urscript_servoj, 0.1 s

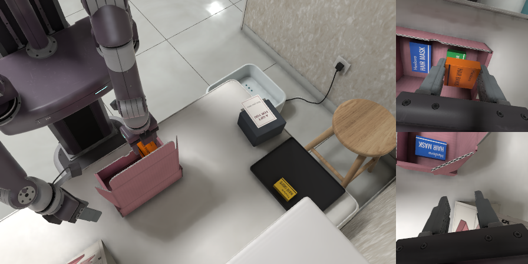R joints 5 18 25 113 61 26 9, 428 -136 878, 20 37 -91, 91 28 31, 44. L joints -21 8 47 109 -4 16 25, 320 94 817, 0 2 -100, 0 100 2, 54. Torso joints 650. Base. Camera 781 -78 1754, -37 31 -88, 61 79 2
servoj([0.0891, 0.3185, 0.4323, 1.9782, 1.0615, 0.4549, 0.1511]) # right
rq_move(134) # right
servoj([-0.3653, 0.1339, 0.8277, 1.9106, -0.0737, 0.2758, 0.4363]) # left
rq_move(109) # left
set_torso([0.650])
set_base([0.000, 0.000, 0.0000])

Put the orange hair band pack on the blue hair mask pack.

servoj([0.0899, 0.3186, 0.4328, 1.9777, 1.0624, 0.4561, 0.1499]) # right
servoj([-0.5363, 0.2312, 0.7814, 1.7908, -0.0139, 0.3409, 0.5486]) # left
rq_move(116) # left
set_base([0.000, 0.000, -0.0001])
